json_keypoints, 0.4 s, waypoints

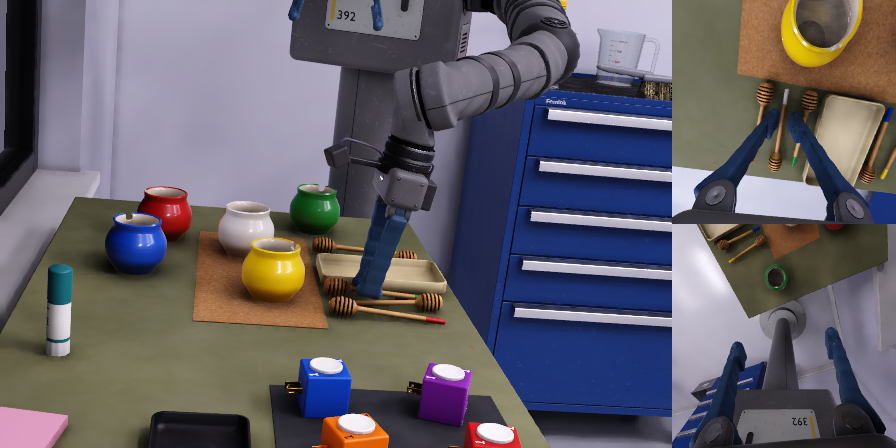R 306 -16 333, -1 0 -100, 16 -99 0, 124. L 709 173 33, 6 -16 -99, -92 -39 0, 15. Camera 1899 410 452, -93 -23 -27, -26 96 11
{"right": {"points": [306.8, -16.0, 453.1, 294.7, 55.2, 333.2, 317.5, -86.9, 333.0]}, "left": {"points": [701.6, 192.1, 151.6, 693.2, 166.3, 33.4, 725.4, 179.8, 33.3]}}

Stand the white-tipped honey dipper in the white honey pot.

{"left": {"points": [701.6, 192.4, 131.6, 693.5, 166.7, 13.4, 725.7, 180.2, 13.4]}}
